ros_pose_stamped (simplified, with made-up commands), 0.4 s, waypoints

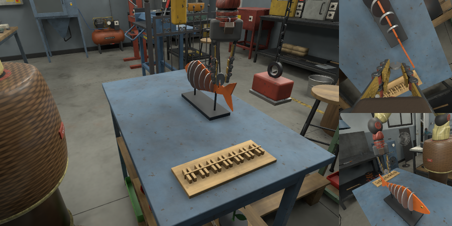R 732 4 201, -1 0 -100, 93 -36 -1, 31. Base. Camera 375 -613 459, 23 84 -50, 96 -29 -3
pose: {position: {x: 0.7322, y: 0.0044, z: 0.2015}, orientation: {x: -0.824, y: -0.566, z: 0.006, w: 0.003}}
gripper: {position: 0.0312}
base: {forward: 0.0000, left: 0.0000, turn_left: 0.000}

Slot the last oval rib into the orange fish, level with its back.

pose: {position: {x: 0.7699, y: 0.0695, z: 0.1983}, orientation: {x: -0.666, y: -0.746, z: 0.005, w: 0.001}}
gripper: {position: 0.0182}
